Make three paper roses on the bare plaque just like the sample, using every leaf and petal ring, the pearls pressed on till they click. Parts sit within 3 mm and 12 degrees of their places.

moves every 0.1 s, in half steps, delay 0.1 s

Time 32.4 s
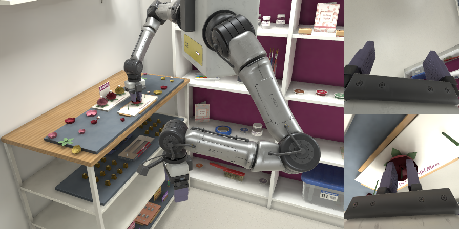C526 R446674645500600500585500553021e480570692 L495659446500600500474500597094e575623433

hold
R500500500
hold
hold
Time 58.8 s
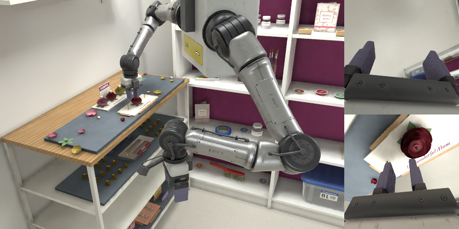C526 R442665630500600500583500556029e475577690 L495659446500600500474500597094e575623433

R471508401500516500500
R474514404500516500500
R476526410500514500500
R478536424500512500500
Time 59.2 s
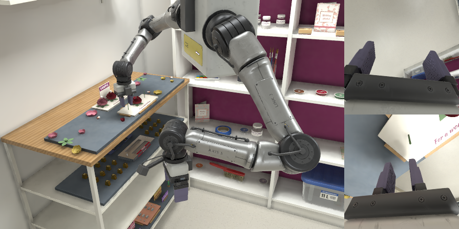C526 R436667610500600500589500546029e466594679 L495659446500600500474500597094e575623433

R486542448500508500500
R493538474500506500500
R499524493
R500510500
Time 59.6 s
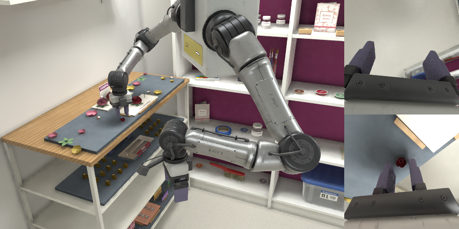C526 R433675601500600500591500541029e463602672 L495659446500600500474500597094e575623433

hold
hold
R499506502
R499512502
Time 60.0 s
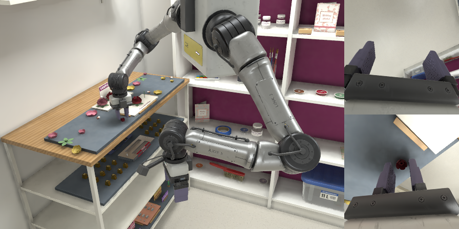C526 R433675601500600500591500541029e463603672 L495659446500600500474500597094e575623433

R500518500
R500520500
R500514500
hold
